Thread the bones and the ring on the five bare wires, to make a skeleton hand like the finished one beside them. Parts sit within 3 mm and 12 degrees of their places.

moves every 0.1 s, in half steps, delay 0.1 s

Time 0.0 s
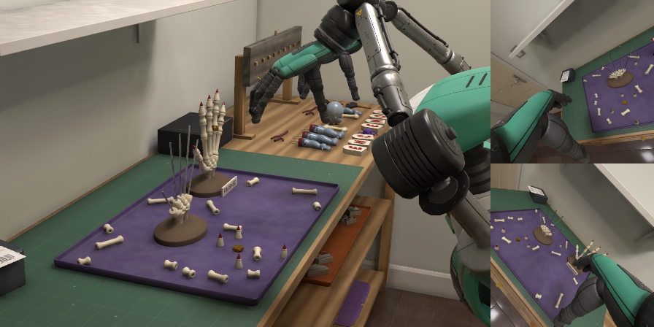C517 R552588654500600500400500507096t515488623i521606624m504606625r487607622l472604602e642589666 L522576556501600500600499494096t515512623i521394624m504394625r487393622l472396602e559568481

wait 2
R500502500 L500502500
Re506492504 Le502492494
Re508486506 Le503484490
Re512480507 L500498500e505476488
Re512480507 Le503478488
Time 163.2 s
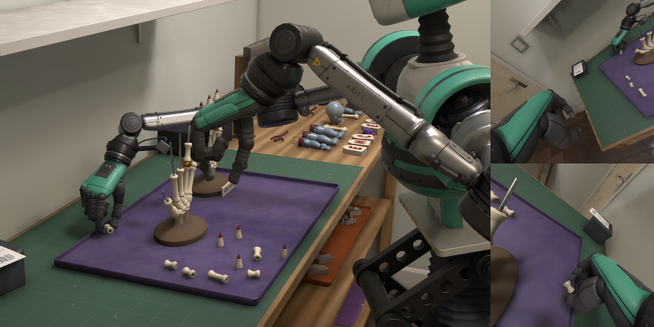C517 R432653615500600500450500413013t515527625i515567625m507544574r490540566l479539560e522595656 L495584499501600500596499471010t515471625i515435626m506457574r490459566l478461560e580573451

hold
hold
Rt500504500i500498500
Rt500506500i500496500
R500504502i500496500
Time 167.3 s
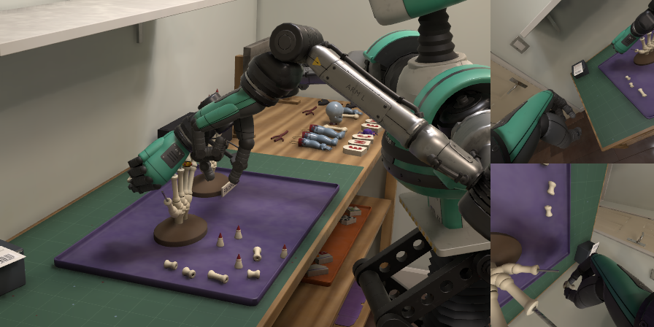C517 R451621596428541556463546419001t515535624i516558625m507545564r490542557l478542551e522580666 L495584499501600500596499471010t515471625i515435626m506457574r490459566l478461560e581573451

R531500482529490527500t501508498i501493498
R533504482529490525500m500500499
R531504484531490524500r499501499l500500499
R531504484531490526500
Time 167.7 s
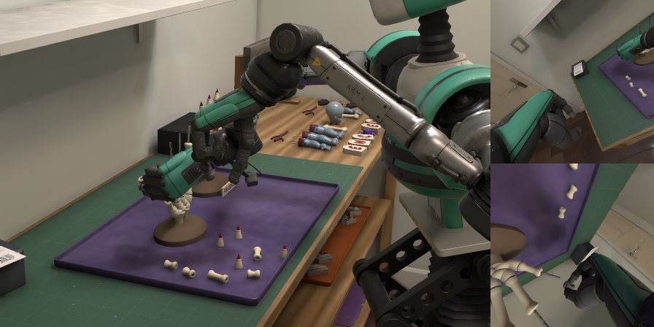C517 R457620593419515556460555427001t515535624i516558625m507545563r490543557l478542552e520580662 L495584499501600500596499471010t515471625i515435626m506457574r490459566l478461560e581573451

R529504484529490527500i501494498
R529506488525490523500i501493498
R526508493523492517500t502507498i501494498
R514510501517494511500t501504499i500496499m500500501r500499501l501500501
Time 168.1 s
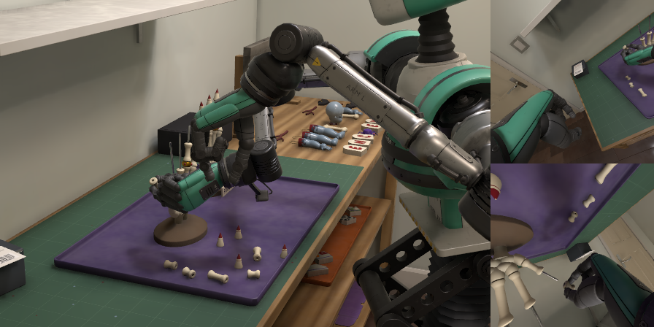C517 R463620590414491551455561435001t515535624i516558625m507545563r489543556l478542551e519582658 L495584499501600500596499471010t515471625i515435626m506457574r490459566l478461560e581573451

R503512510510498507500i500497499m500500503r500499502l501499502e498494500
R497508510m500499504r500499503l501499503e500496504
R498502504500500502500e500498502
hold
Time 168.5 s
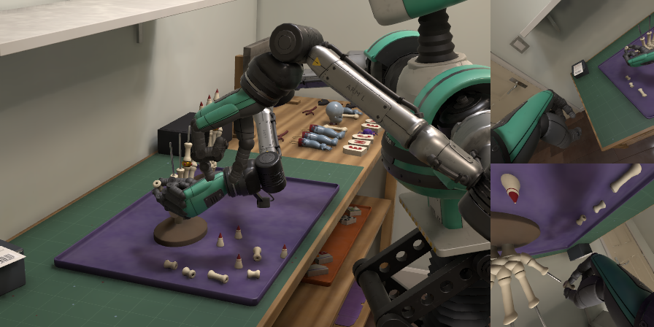C517 R463622591414485549453562437001t515535624i516559625m507544567r490542559l479541554e519582658 L495584499501600500596499471010t515471625i515435626m506457574r490459566l478461560e581573451

hold
hold
R502500504504498500500
R504502506506498502500
R504504506504498502500
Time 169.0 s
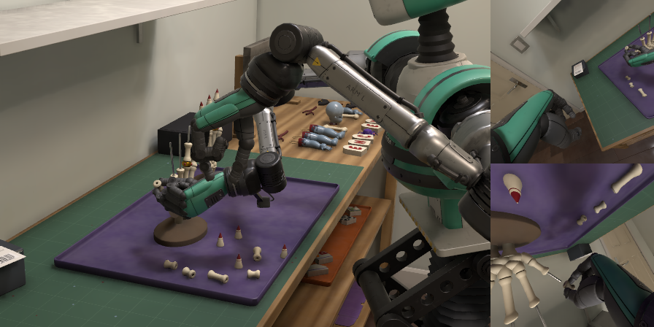C517 R463622592414484548454563438001t515535624i516559625m507544567r490542560l479541554e519581659 L495584499501600500596499471010t515471625i515435626m506457574r490459566l478461560e581573451

R504506504
R502506506
R502506506
R502506506m500500501r500499501l500500501
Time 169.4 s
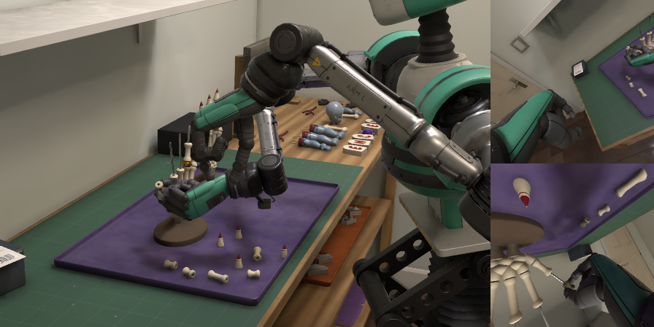C517 R464623593414483548454564438001t515535624i516559625m507544567r490542560l479541554e520582660 L495584499501600500596499471010t515471625i515435626m506457574r490459566l478461560e581573451

R504506506
R502506506
R502506506
hold
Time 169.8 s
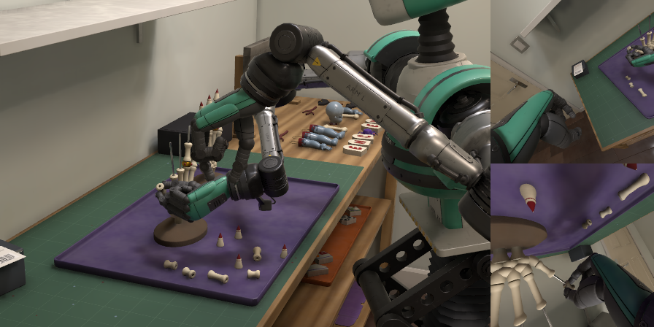C517 R464624594414484548454563438001t516535624i516559625m507543568r490541561l478540555e520582661 L495584499501600500596499471010t515471625i515435626m506457574r490459566l478461560e581573451

hold
R500500500
hold
R500502502
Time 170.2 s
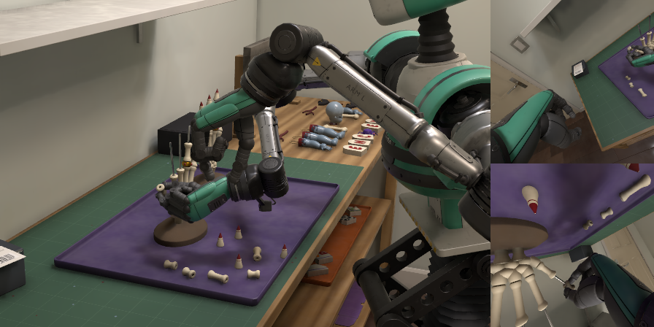C517 R464625594414483548454563438001t515535624i516559625m507543568r490541561l478540555e520582661 L495584499501600500596499471010t515471625i515435626m506457574r490459566l478461560e581573451

R504510508
R507520516
R509524522
R507524520
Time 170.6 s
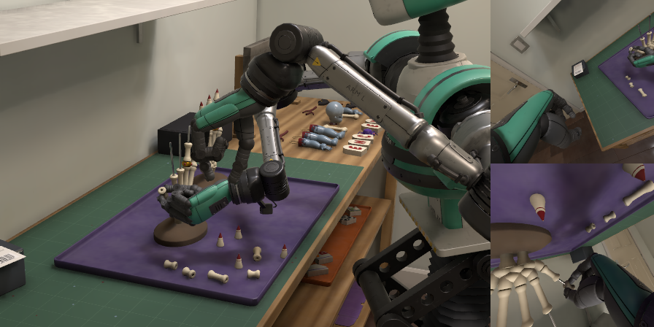C517 R465628597414484548454564438001t515535624i516559625m507543568r490541561l478540555e521584662 L495584499501600500596499471010t515471625i515435626m506457574r490459566l478461560e581573451

R505514512
hold
hold
hold
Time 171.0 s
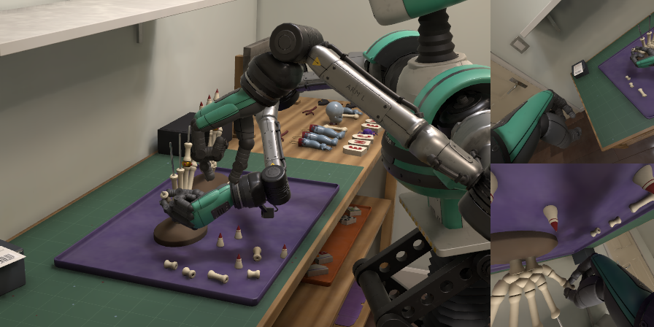C517 R466630598414483548454563438001t515535624i516559625m507543568r490541561l478540555e522585663 L495584499501600500596499471010t515471625i515435626m506457574r490459566l478461560e581573451

Rt500502499i500498499 L504508508t500502500i500498500
R502498500t500501500i500499500 L507520518500504500500
R512496491t500499500i500501500 L511530523500514502500
R521490481t500498500i500502500 L513534523500524504500
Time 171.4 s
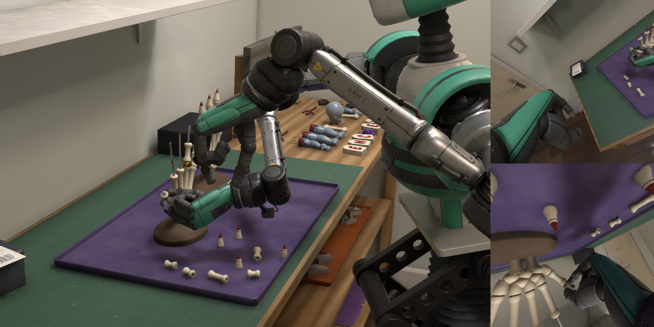C517 R467630598414483548454563438002t515535624i516560626m507544568r490541561l478540555e521585663 L496587502500600500594500467013t515473625i515434626m506456574r490459566l478461560e583573451

R527470471494504496500t500497500i500502500 L511532517500534506500
R526448469486508495500t500494500i499505500m500500502r500500502l500500502e489488481 L509528514500538506500
R515442477476514491500m500499503r500499503l501499503e493488486 L509526512500540506500
R505448488469518490500t500497500m499500505e496492494 L509526514500540506500
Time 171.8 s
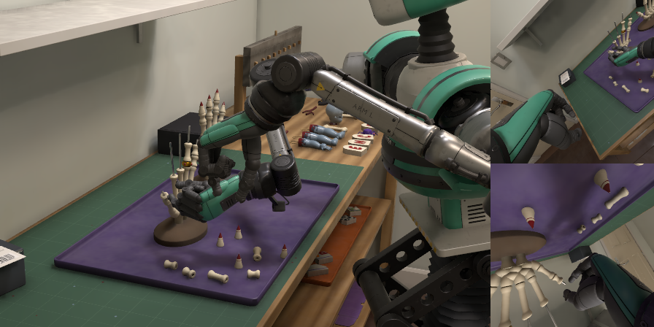C517 R471622592416491553453559435009t515530624i515564625m507543570r490541562l478540557e520583660 L498594505497600500583503444013t515473625i515434626m506456574r490459566l478461560e588570450

R498454496465520488500m499499503r500499503l501499503e500496498 L509530520500542508500
R498458498465522488500m500500502r500500502e500500498 L511538527500542506500
R496458498465522490500m500501502r500500502e500498498 L514548539500540504500
R496460498467520490500e498498498 L517558551500540504500
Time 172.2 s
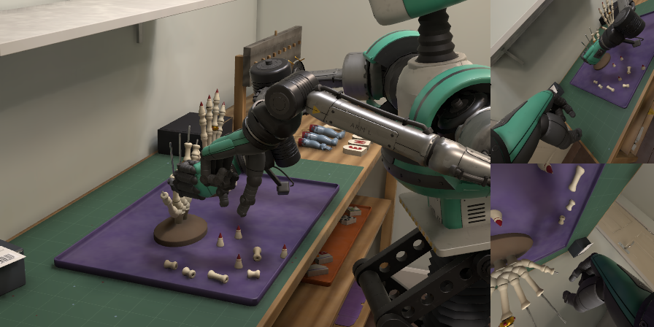C517 R471615592424510564448548430010t515529624i515565625m506543573r490540565l479539559e520583660 L499600509493600502566506425013t515473625i515434626m506456574r490459566l478461560e589569450

R496460498467520490500e498498500 L513566565500542502500
R496460502465520490500e500498500 L508570574500542502500
R498460504465520490500 L500568576498540502500
R498460508465520490500 L494562572498540502500
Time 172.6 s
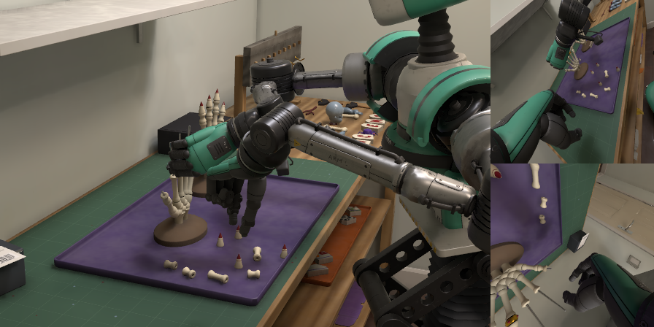C517 R471607592436535569440534427011t515529624i515565625m506544574r490540566l479539560e520582660 L502615525492600504538507408013t515473625i515434626m506456574r490459566l478461560e579580452

R501460510465520488500 L485554567496540500500
R503462514465518488500 L481548561496540500500
R505464518467518488500 L479542557494542500500
R507466522467518488500 L481538555494542498500e426538550
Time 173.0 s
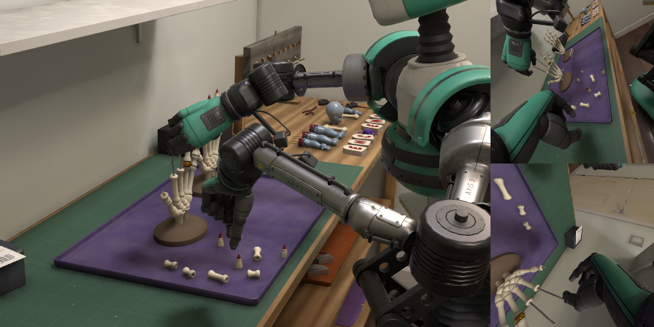C517 R472600595449556565433521429011t515529624i515565625m506544574r490540566l479539560e521583662 L498626537493600503510504401013t515473625i515434626m506456574r490459566l478461560e563594460

R509468524465518486500 L483536553494540496500
R509472528465518486500 L487534551494540496500
R512476529467518486500 L493536550496540494500
R512478531467518486500 L495536550496540494500
